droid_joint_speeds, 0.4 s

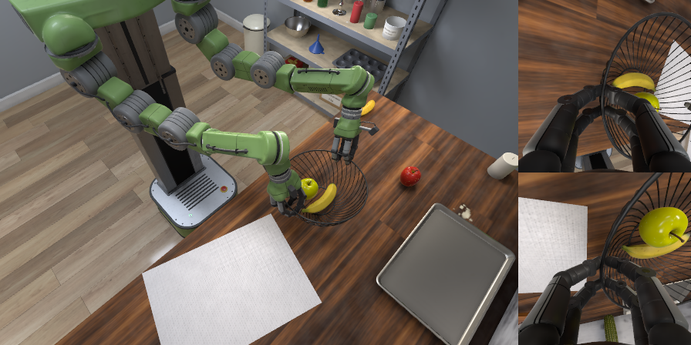R joints -17 55 27 31 140 118 77, 733 6 143, 28 8 -96, 15 98 13, 0, tips 19 -6 146, 18 7 146, -18 5 145, -18 -5 147. L joints 14 46 42 22 64 -119 129, 732 261 141, 30 -33 -89, 7 -93 37, 0, tips 18 0 145, 18 -2 146, -18 -6 146, -18 6 145. Torso joints 657. Camera 956 -330 922, -41 38 -83, 69 72 -1

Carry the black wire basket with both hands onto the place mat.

[0.33, -0.38, 0.43, 0.07, -0.02, 0.20, -0.41, 1.00, 0.000, 0.000, 0.000, 0.000, 0.000, 0.000, 0.000, 0.000, 0.000, 0.000, 0.000, 0.000, -0.34, -0.26, 0.15, 0.25, -0.08, -0.02, 0.36, 1.00, 0.000, 0.000, 0.000, 0.000, 0.000, 0.000, 0.000, 0.000, 0.000, 0.000, 0.000, 0.000, 0.004]
